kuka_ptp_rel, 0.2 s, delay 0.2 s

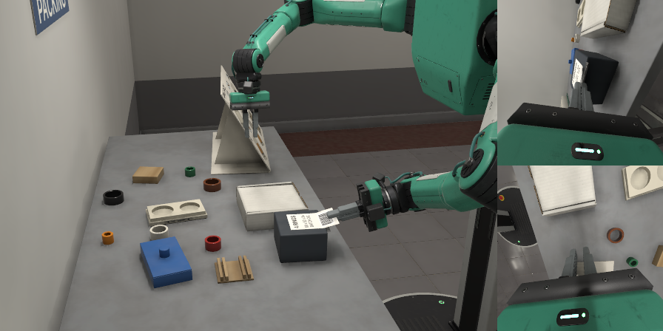R joints 92 42 -108 97 95 -65 -38, 604 -192 971, -1 17 -99, 100 0 0, 13. L joints 55 48 -120 123 -43 -85 26, 472 196 884, 97 -8 -25, -25 1 -97, 0. Torso joints 725. Base. Camera 841 1317 1494, -14 -92 -38, -99 16 -2

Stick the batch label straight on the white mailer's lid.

L: PTP_REL {A1 0.71, A2 0.62, A3 0.63, A4 1.73, A5 1.19, A6 -0.19, A7 -1.41}
L: GRIP(0.0)
